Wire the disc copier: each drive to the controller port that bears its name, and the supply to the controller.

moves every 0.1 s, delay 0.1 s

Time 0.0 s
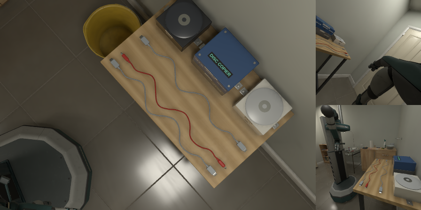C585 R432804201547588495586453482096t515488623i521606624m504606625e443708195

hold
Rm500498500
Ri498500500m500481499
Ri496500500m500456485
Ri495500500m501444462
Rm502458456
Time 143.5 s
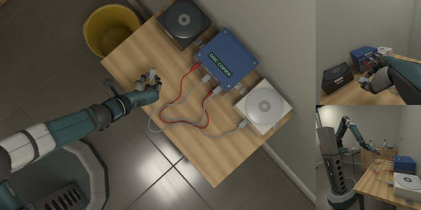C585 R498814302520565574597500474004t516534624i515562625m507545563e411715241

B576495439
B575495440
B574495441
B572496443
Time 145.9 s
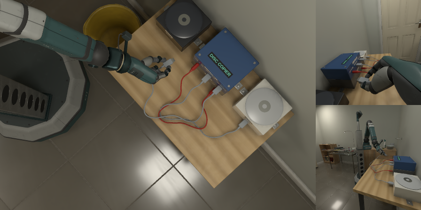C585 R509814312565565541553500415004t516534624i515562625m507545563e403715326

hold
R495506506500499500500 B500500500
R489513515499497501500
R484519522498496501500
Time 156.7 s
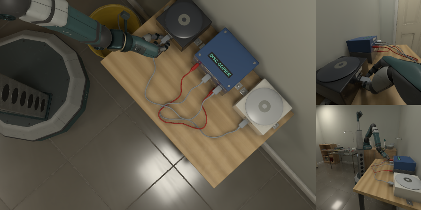C585 R508837339556567549568496427004t514536623i515566626m507545563e416728335

Rt501487500i501509499m500499506
Rt501490501i500506500
Ri500501500m499500506
R499498499i500498500m499500506
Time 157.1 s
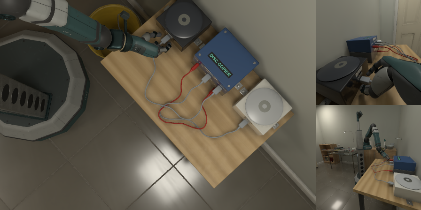C585 R508837339556567549568496427019t515524624i515574625m507544567e415728335

R495494497
R490489495499501500500
R486484491i500499500m500500502
R481478489498501501500
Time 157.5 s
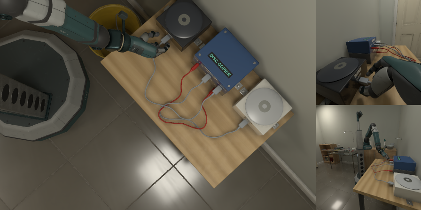C585 R506834338556567548568496426020t515522624i515572625m506543573e414725335

R473469489495499501500
R466460491491497501500
R461456495488495501500
R459454497486493502500
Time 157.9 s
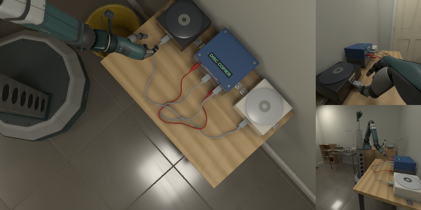C585 R495822333555571543568491428020t515523624i515572625m506543574e402713334

R459454499485492502500
R462456499486493502500
R468463499489494502500
R477474500492496502500
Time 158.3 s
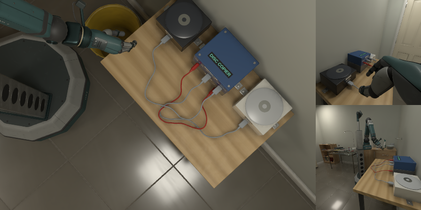C585 R478803331550580533575479438020t515523624i515572625m506543574e377698335

R489487501
R497497501
hold
R501500500499500500500
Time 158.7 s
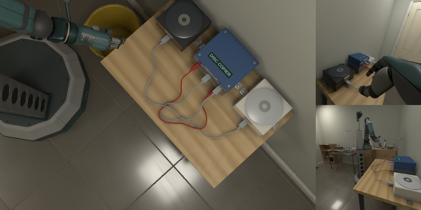C585 R472796331548583529578476442020t515523624i515572625m506543574e366694337

hold
R500500500500500500500
hold
hold
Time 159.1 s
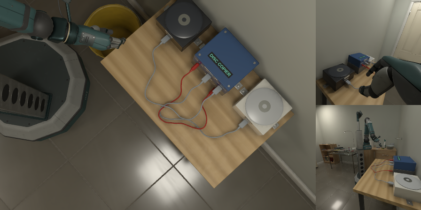C585 R472796331548583529578475443020t515523624i515572625m506543574e367694337

R500500501
hold
hold
hold
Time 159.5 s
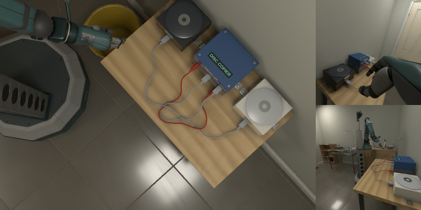C585 R472796331548583529578475443020t515523624i515572625m506543574e367694337

hold
hold
hold
hold
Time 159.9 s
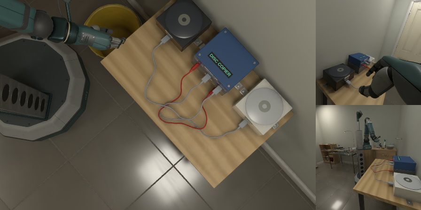C585 R472796331548583529578475443020t515523624i515572625m506543574e367694337

done
